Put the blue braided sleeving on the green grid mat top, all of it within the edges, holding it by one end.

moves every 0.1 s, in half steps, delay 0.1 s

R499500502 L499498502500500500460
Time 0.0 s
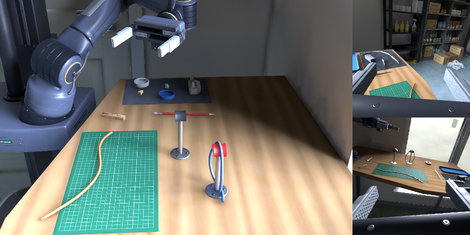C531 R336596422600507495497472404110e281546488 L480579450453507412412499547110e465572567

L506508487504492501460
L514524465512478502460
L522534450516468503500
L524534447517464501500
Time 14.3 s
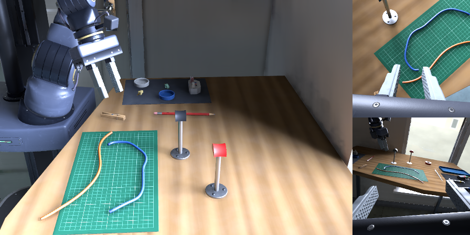C531 R336596422600507495497472404110e281546488 L464611458532590470432500427035e444544553

hold
hold
hold
hold
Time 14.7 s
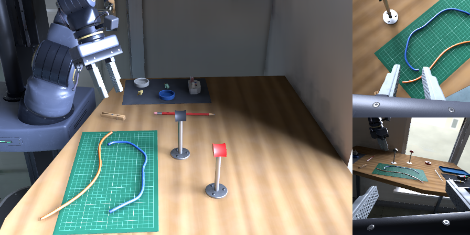C531 R336596422600507495497472404110e281546488 L464611458532590470432500427035e444544553

hold
hold
hold
hold
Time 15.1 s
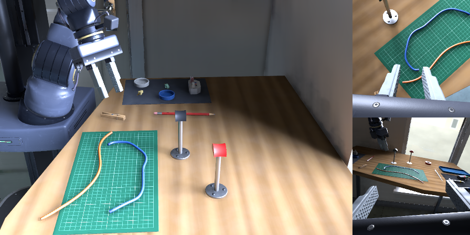C531 R336596422600507495497472404110e281546488 L464611458532590470432500427035e444544553

done
